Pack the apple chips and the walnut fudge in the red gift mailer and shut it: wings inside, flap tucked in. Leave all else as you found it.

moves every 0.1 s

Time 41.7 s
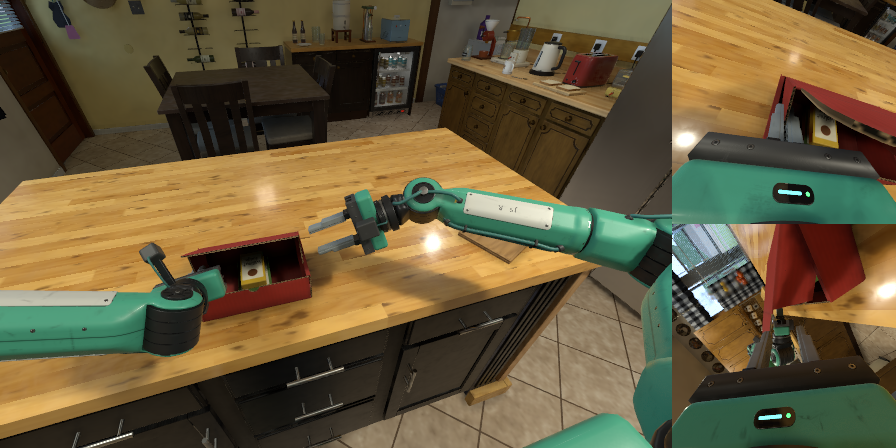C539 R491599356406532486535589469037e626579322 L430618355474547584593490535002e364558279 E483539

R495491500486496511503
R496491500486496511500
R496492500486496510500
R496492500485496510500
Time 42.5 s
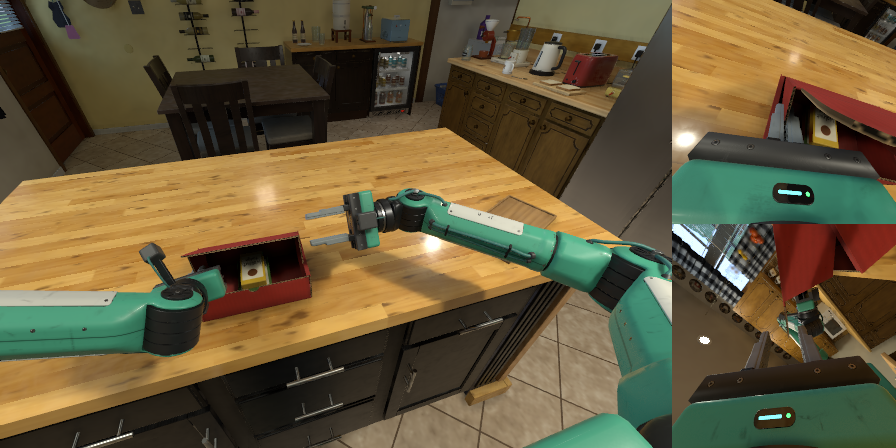C539 R489594357404500471517580443040e620593323 L430618355474547584593490535002e364558279 E483539

hold
hold
R499500499
R498500498
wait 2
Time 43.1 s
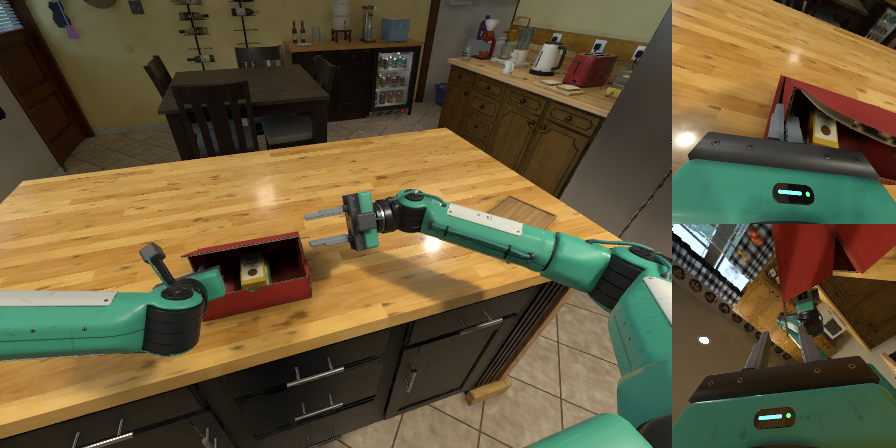C539 R488594357404500471517580443040e620593323 L430618355474547584593490535002e364558279 E483539

R494499491500503500495 L499500499500499500490
R486498484499505500488
R480498484
R477499490
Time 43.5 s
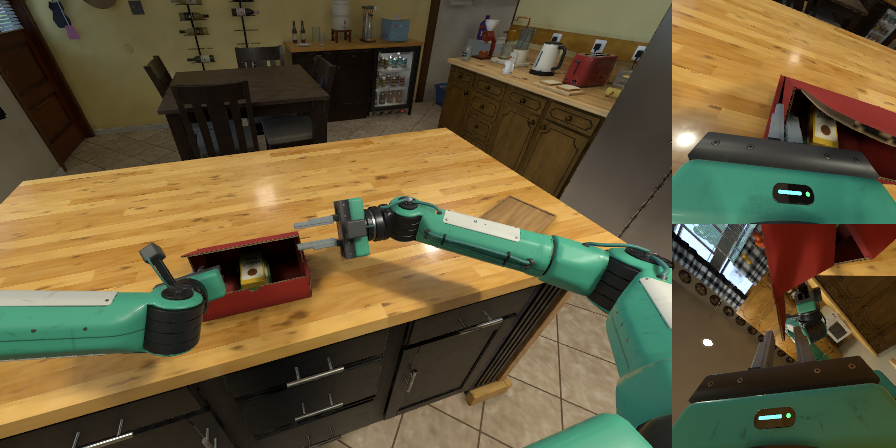C539 R482593352403500475515580441028e619594323 L430618355473547584593491535002e364558279 E483539

R484500495
hold
hold
R500498498500501500472
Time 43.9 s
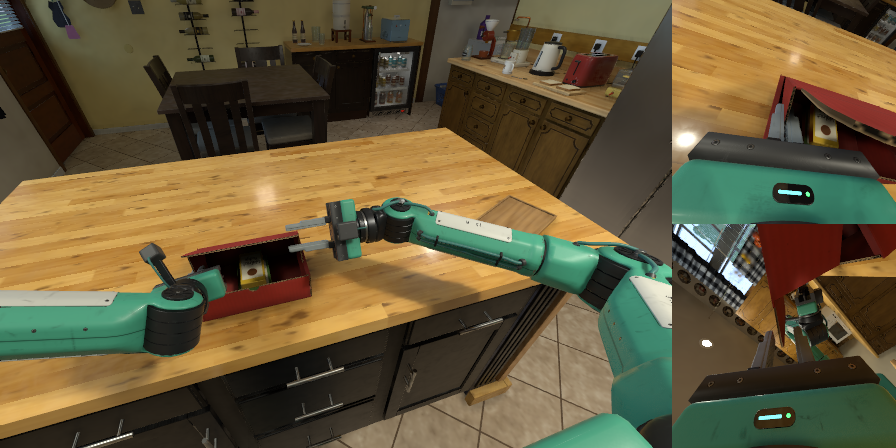C539 R479594351403500475515580441028e617594325 L430618355473547584593491535002e364558279 E483539

R500499499
hold
R500500499
R500500499501500500500 L500499499499500500520
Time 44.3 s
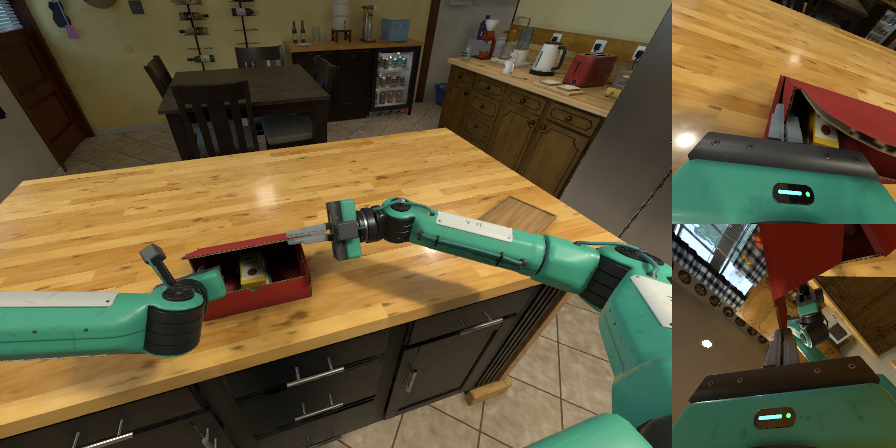C539 R479594351403500476515580442002e617594325 L430618355473546584593491535002e365558279 E483539

R500503497508500502500
R501505496514500504500 L501498497
R501507496517500505500 L505490482
R501507496519500505500 L506482468500503499500e491491488
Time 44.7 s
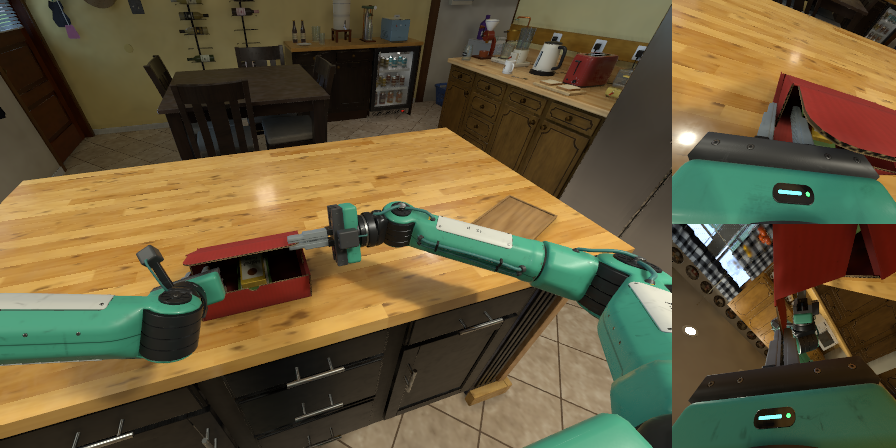C539 R480596350403500475510591459002e617597323 L432616350474547584593491534022e364558278 E483539

R501507496519501505500 L497485470498509497500e480488471
R500506496519501505500 L486492480496514496503e468488453
R499506497519500505500 L481496488496517495500e468490445
R499508497519500505500 L483497492496517494506e471493445
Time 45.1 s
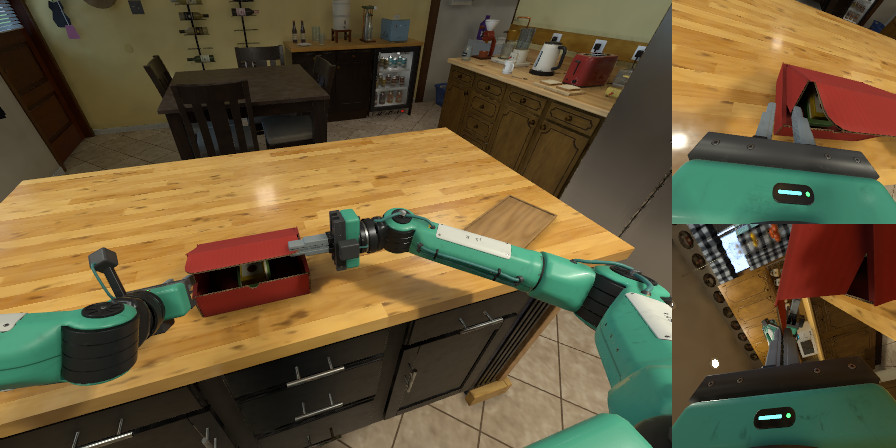C539 R480599349403500476503599486002e617602321 L426612343495553585598486515031e353552261 E483539

R500509498519500505500 L487495495496517494500e477501449
R501508498519500504500 L490492498496518495507e483499456
R501508499519500504500 L492490500496518495500e489494465
R500508499519500504500 L494488501496517495507e493492473
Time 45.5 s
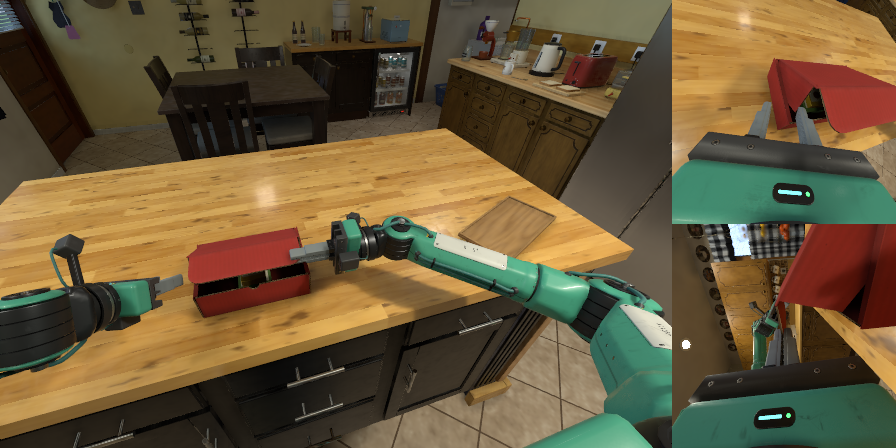C539 R480603349403499475496599513002e616607319 L422610342521557579597479490045e345552242 E483539

R500509500519501505500 L496489501495517495500e498484483
R500508500519501504500 L497489501496517495507e503470492
R500506500515500503500 L498490502497513496500e506466500
R500504500510500502500 L499494502498509497500
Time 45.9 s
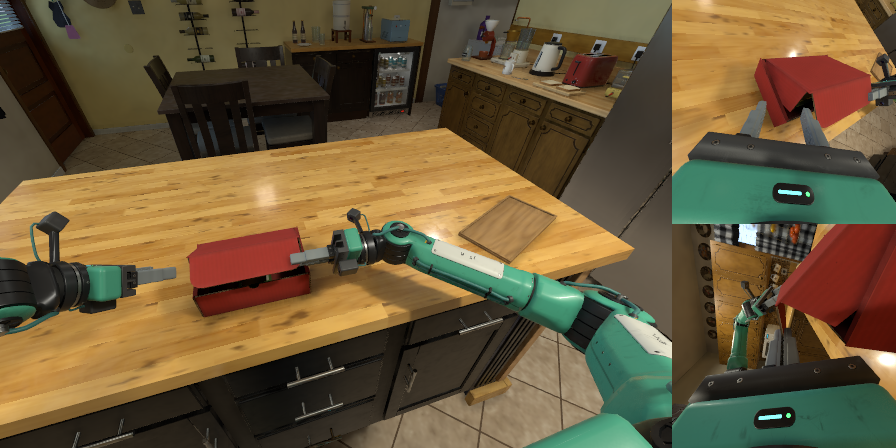C539 R480606349403499476490593536002e614612316 L421605343541559569591471471052e345541236 E483539

R500503500508500501500 L499497503498507498500e510472510
R500503500508500501500 L498497503498506499500e508480509
R500503500508500501500 L498497504499506499509e503494506
R500504500510500501500 L500498507498509498500e495522504
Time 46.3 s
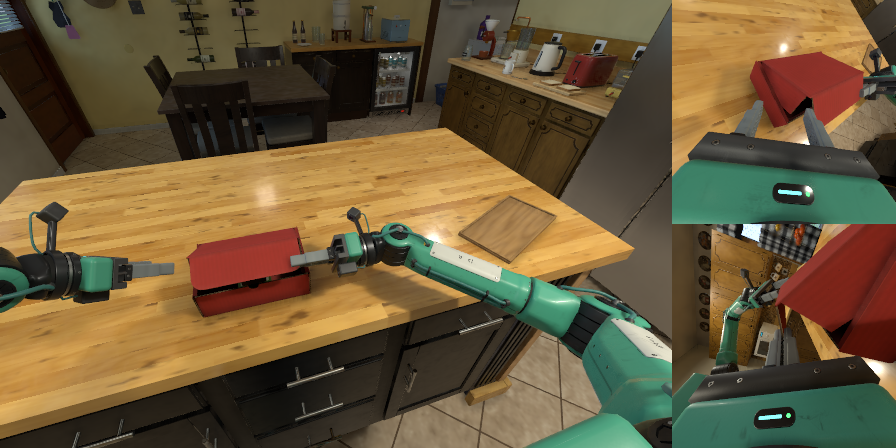C539 R480608349403499476487588546002e613614316 L419604346549560564587468463061e347533238 E483539

R500505501513500502500 L502498511497512496500e491543506
R499506502515500502500 L501500515497514495510
R500506502517500503500 L501501522497515495500
R500507503519501504500 L504503528496517495510
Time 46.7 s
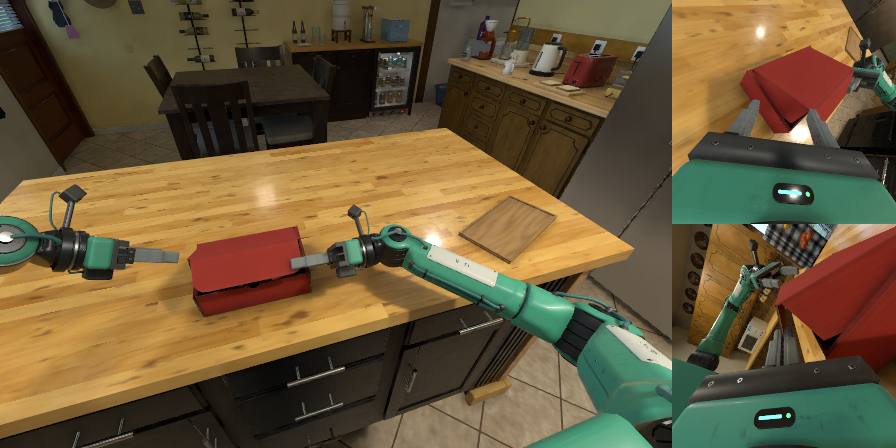C539 R480610351403499475483574564002e612618314 L420605354565559548575460447080e346550244 E483539

R500507504519501504500 L506505533496518494500
R500505503517500503500 L506508536497517494510
R500503501510500501500 L506509538497517495500
L508509536496517495507
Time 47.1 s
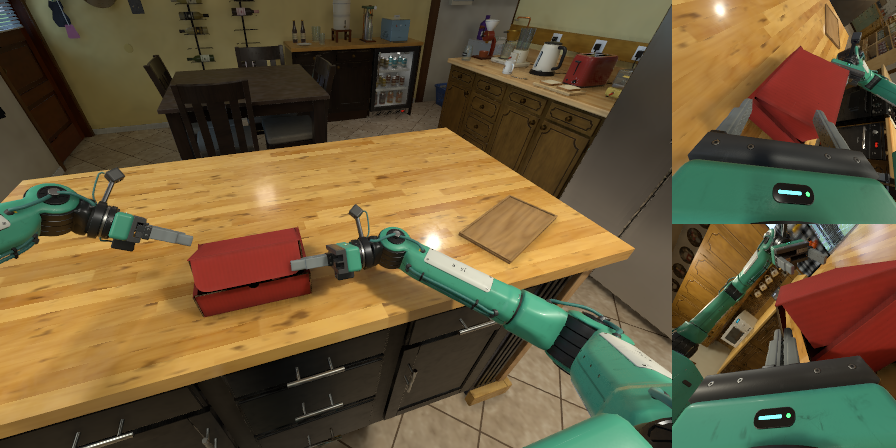C539 R479612352403499476480560577002e609622312 L422609370580555524554451432098e355562265 E483539

L516509532496517495500
L525509527497516496500
L537508519497515496500e549513550
L546508512497515496500e552512546
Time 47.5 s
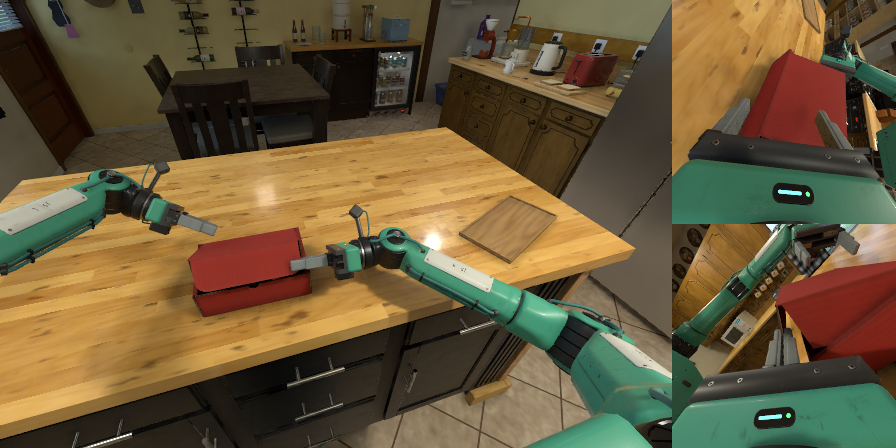C539 R479612351403499476480561577002e609621312 L435613381587549500532443424098e373569287 E483539

L551508507497514496500e552513538
R501499499 L546507503497511497503
L525503501499506499500
L507499499
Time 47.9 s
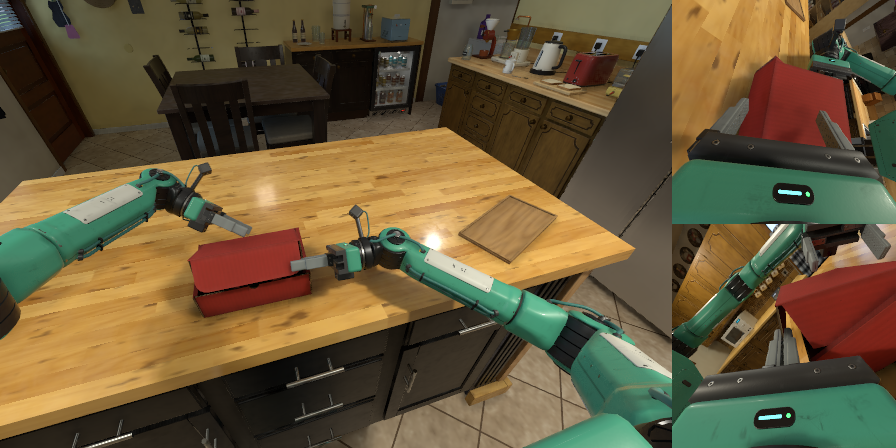C539 R479613351403499476480561577002e609621312 L449616383588546486519440422101e390574299 E483539

hold
hold
hold
hold
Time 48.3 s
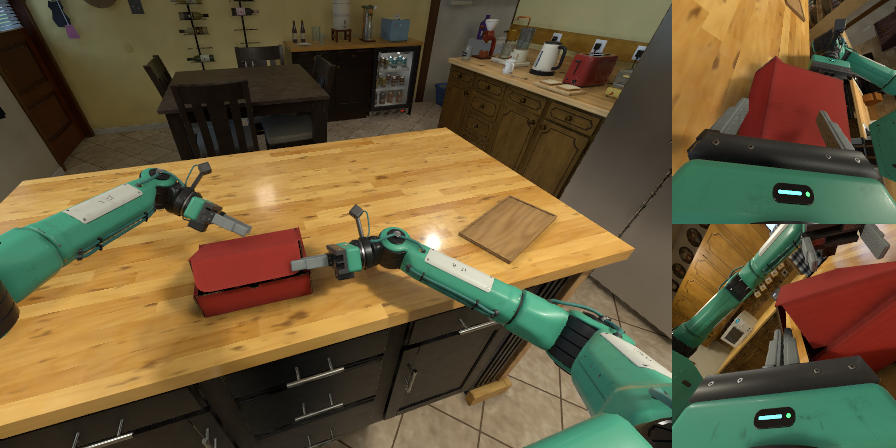C539 R479612352403499476480561577002e609621312 L449615383588546487520440422101e390573299 E483539

L512503500498500499500
R500499498501500499521 L524507500496499499500
R501496495 L525507496494499498500
R502493492501499499540 L518504492493500498500
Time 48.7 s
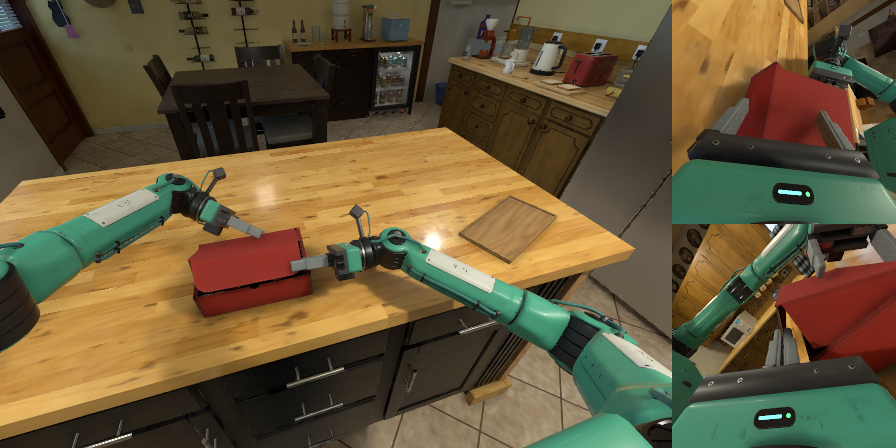C539 R479612350403499476481561577002e609621312 L458618382589543484519434427101e394576300 E483539

R502491489501499499540 L509501493495500499500
R502491489501500499540
R502492490501500500540
R505492492501500500530 L499500498
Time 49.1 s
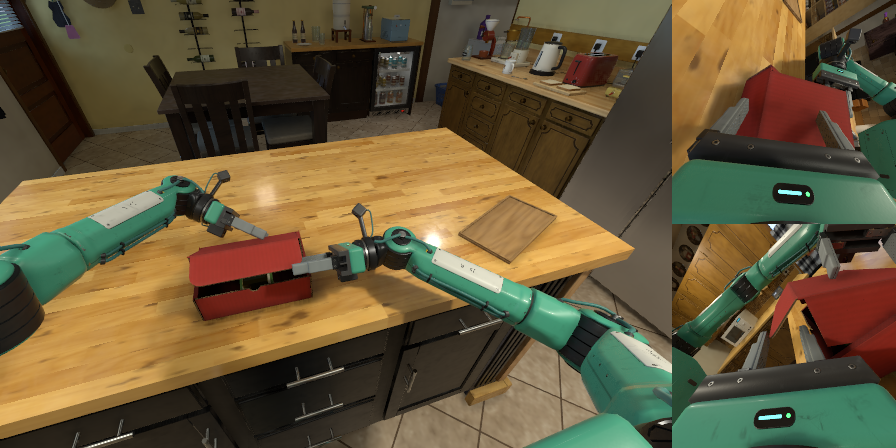C539 R481608347403500476481560577056e612619311 L460619382589542483519432429101e395577301 E483539

R522494499
R536496505502500499500
R528490501506502496500
R509483493510504492500
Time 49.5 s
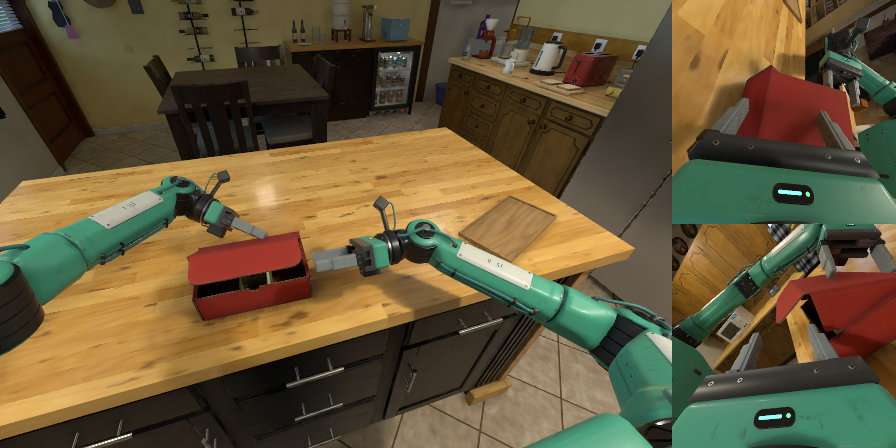C539 R491605347402506479485556581068e621614308 L459619382589542483519432429101e394577301 E483539

R497480489513506489500
R494480488513506489500
R495479489513506490500
R495480489513505490500
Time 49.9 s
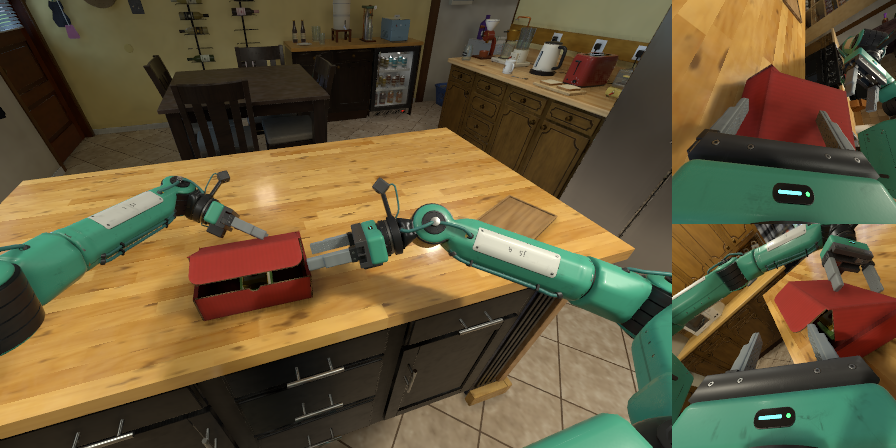C539 R490597343404524490501540592068e627599312 L459619382589542483519432429101e395577301 E483539

R489485488513505490500e499467518
R481491488513506490500
R473497489513506490500
R467502489513506490500
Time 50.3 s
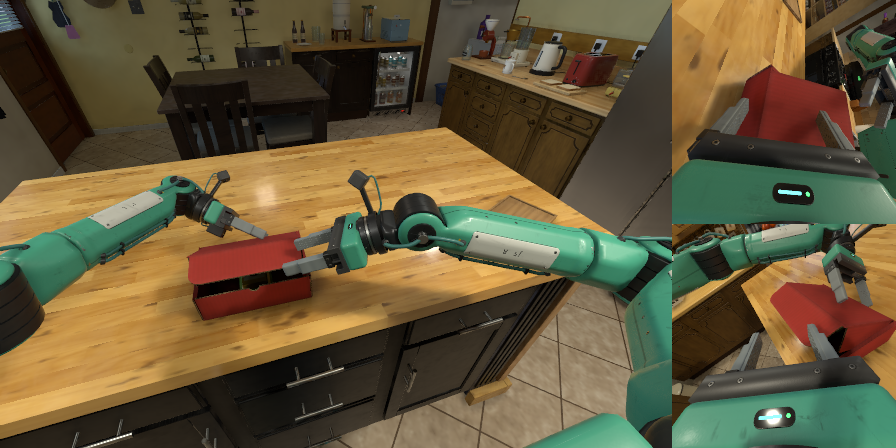C539 R481594338408539504513520597068e624587321 L459618382589542483519432429101e394577301 E483539

R464506489513506490500
R463506489513506490500
R465509490510505492500
R469513492507503495500
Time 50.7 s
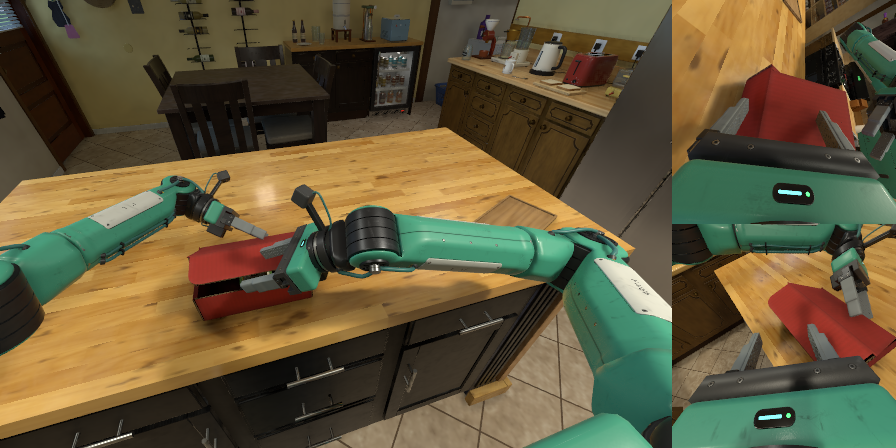C539 R465598334415549518522502598068e604592333 L460619382589542483518432429101e395577301 E483539

R482516496
R494518500501501499500e494509499 L501499498501500500500
R500519504
R499518507
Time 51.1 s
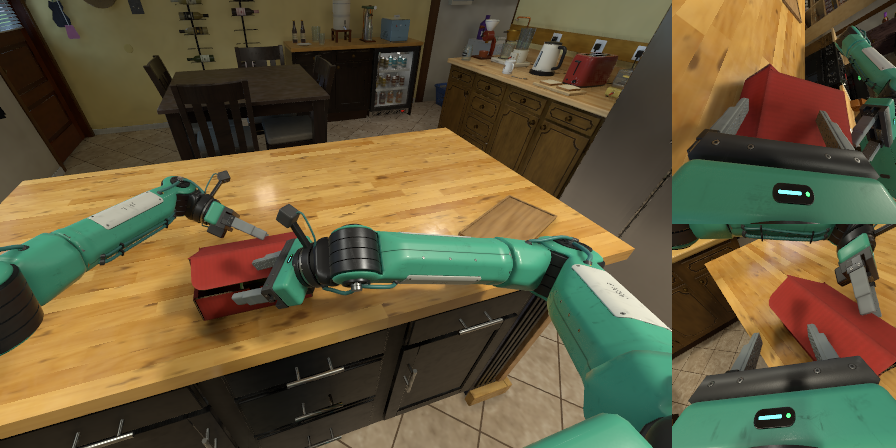C539 R462606335416550520523500597068e598597334 L460619381589542483518432429101e394577301 E483539

R497517511
R496515514
R496511516
R496509516 L500500498501500501500
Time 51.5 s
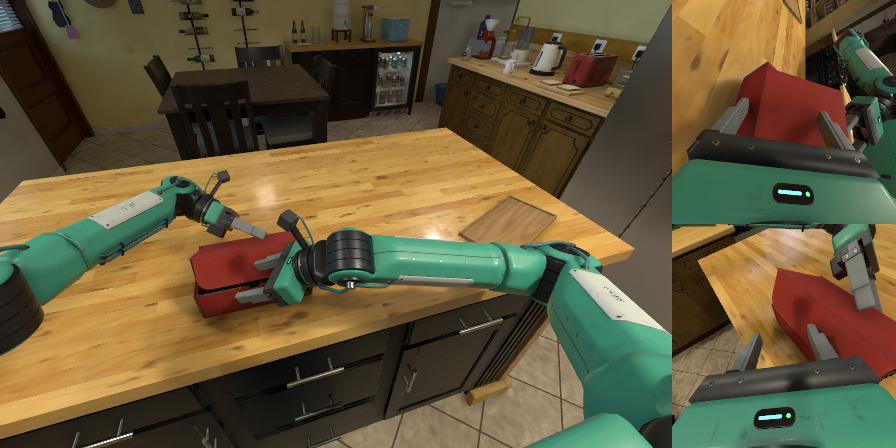C539 R460612341416550519522500597067e598599333 L460619382589542483519432429101e394577301 E483539

R497512511 L501501496506500502500
R499514505 L501502494509500502500
R500510502e500503499 L500502494506501501500
Re500498501 L500501496502501501500
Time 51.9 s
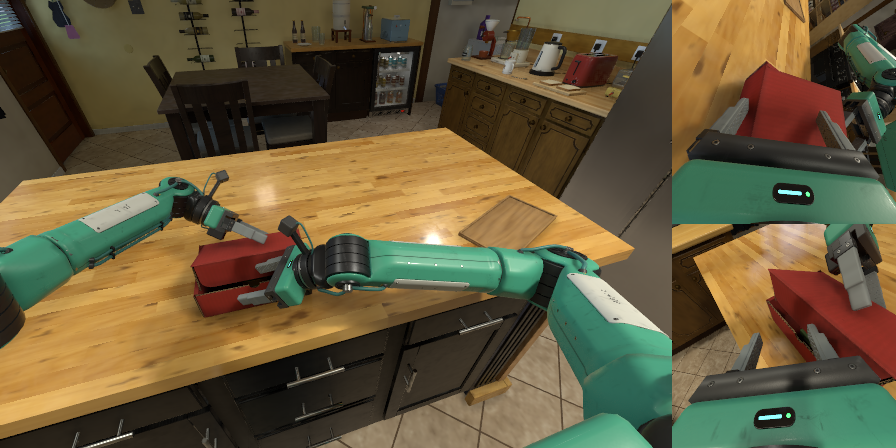C539 R460616343415550519522500598067e598601332 L460619381588545488520440422101e390576299 E483539

hold
hold
hold
R500501501 L501501496504500502500
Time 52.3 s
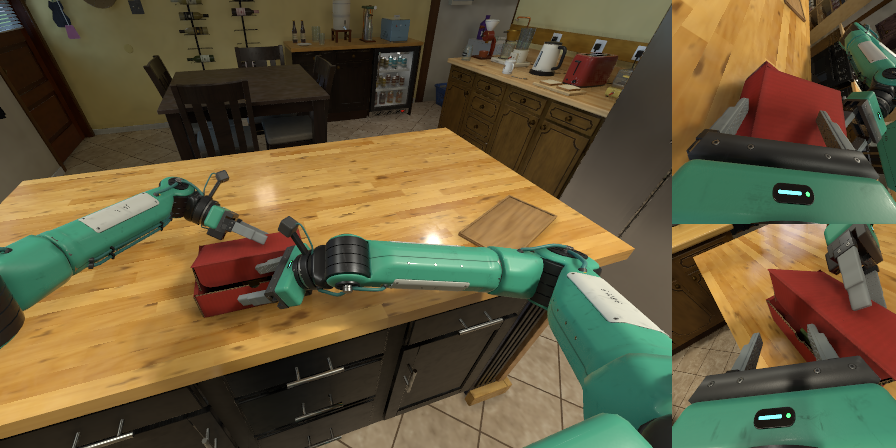C539 R460617343415550519522500598067e598601332 L460619381588546488520441422101e390576299 E483539

R501501499 L501503494509500503500
R501500497 L501505493512500503500
R503496494 L501507493513501504500
R514488485 L501510494515501505500
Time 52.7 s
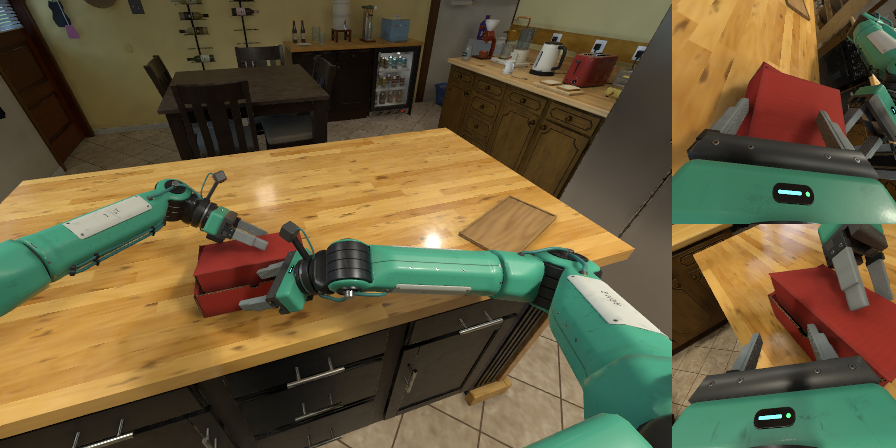C539 R461618340416551519523501597068e599602332 L460620379586551497522456413101e384575295 E483539

R527480479 L502511495517501506500e488498492
R539477485 L501508496517500505500e488497492
R546475496 L501504498516500505500
R549475504e551463479 L500505498514500504500
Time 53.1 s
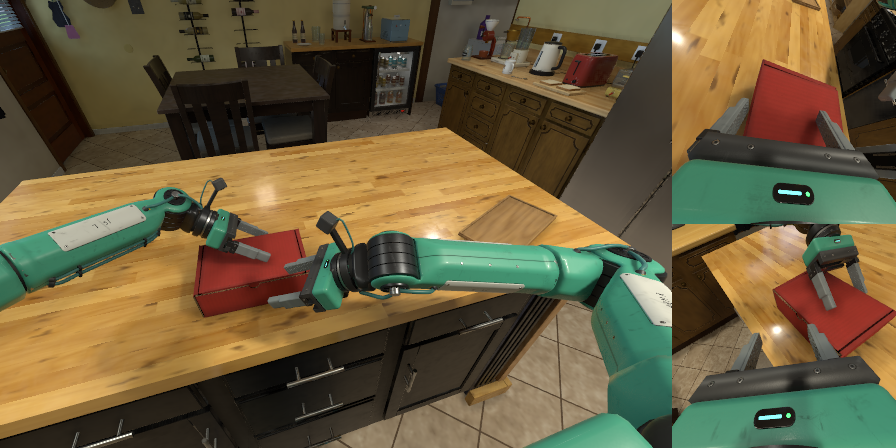C539 R479608336416550520523500597068e614595326 L461623379582556509525479405101e378573291 E483539

R549475507e550460475 L500505498511500503500
R549475508e548461469 L499504498507500502500
R545477507 L499501499
R528485505 L496487502499500500500
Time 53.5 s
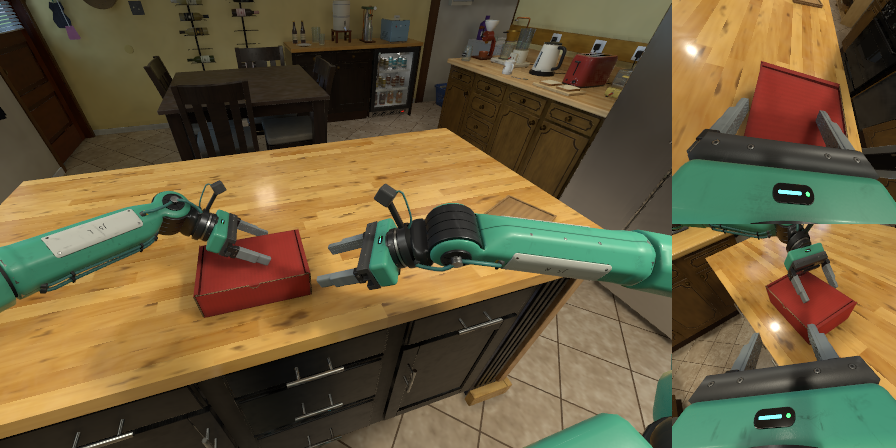C539 R499598340416550520523500597068e635578313 L460623379581556513525486404101e376574290 E483539

R509494502 L491470504496500500500
L478464500496500500500
L466468493
L457474488499500499500
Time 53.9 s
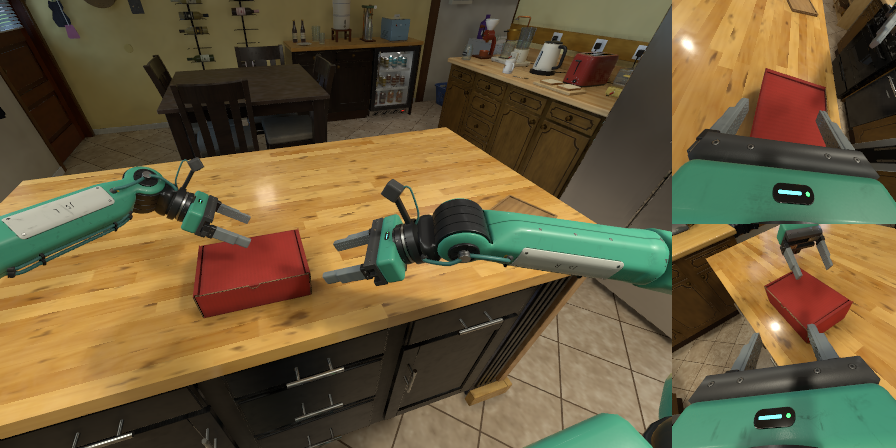C539 R500598340416550520523500597068e637577310 L449609378582557511525482405101e372567287 E483539

R499499497 L453479486
Re500501501 L451482487e482492481
L452481487e483489481
L452481487
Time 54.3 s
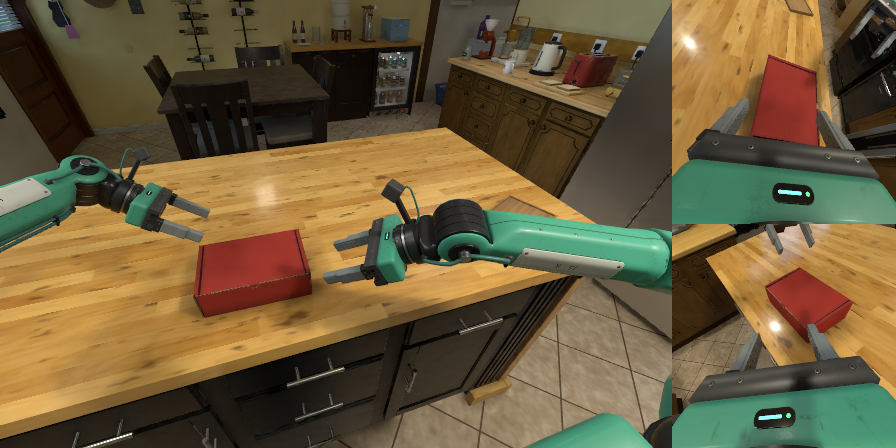C539 R500598340416550520523500597068e637576311 L428601372582556511525481405101e363562277 E483539

L456483487
L473490491
L491496496
hold
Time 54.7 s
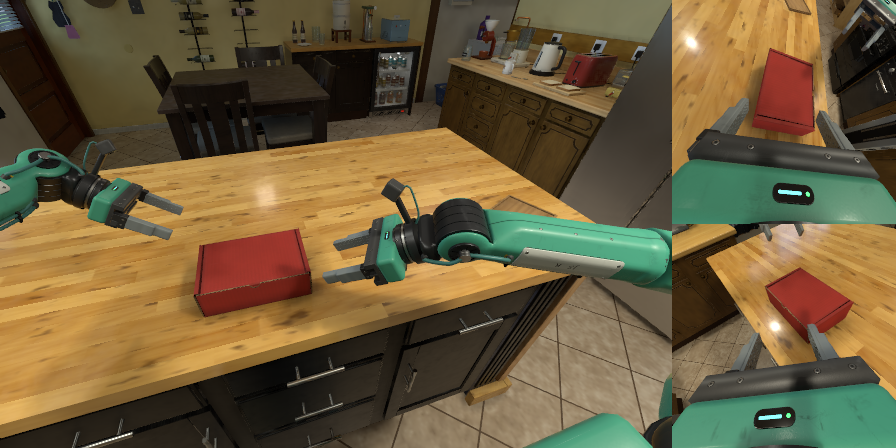C539 R500597340416550520523500597068e637577311 L419598370582556510525481405101e359561272 E483539

hold
hold
hold
hold
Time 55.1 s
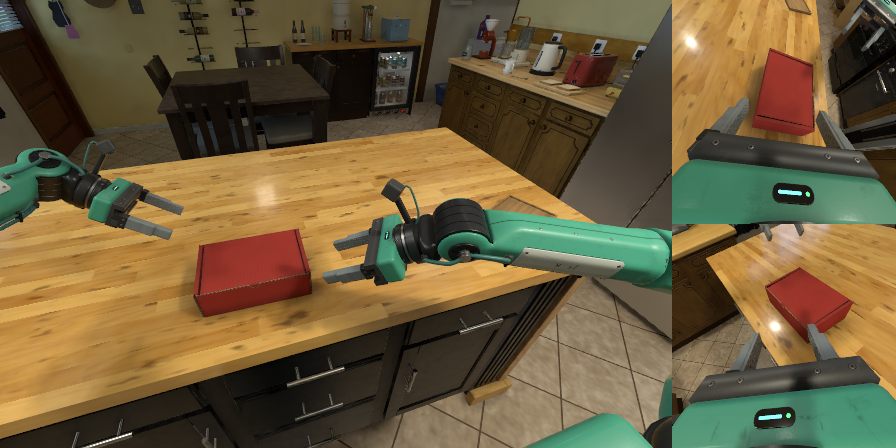C539 R500598340416550520523500597068e637577311 L419598370582556510525481405101e359561272 E483539

hold
hold
hold
hold
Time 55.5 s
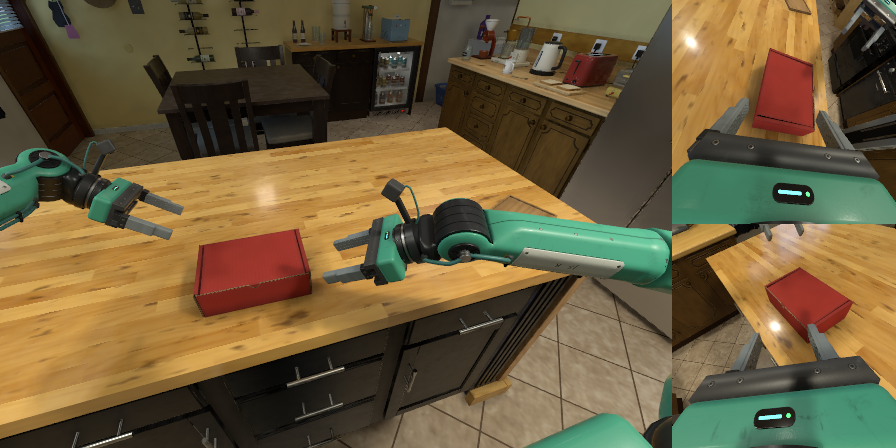C539 R500598340416550520523500597068e637577311 L419598370582556510525481405101e359561272 E483539

hold
hold
hold
hold
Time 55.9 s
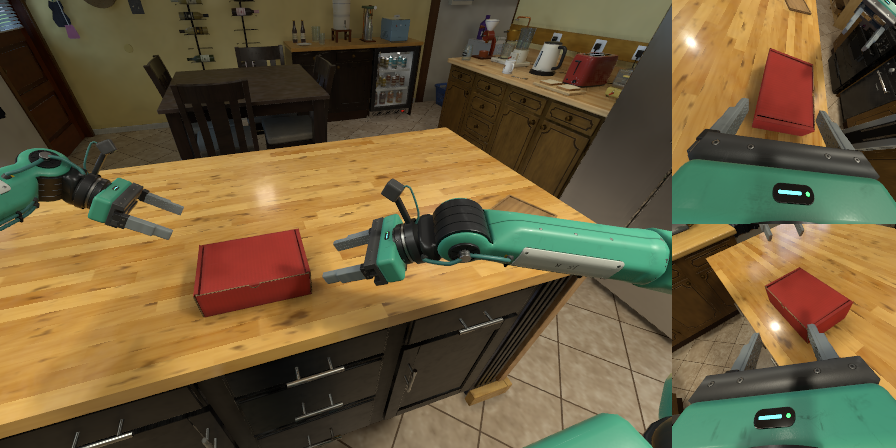C539 R500598340416550520523500597068e637577311 L419598370582556510525481405101e359561272 E483539

done
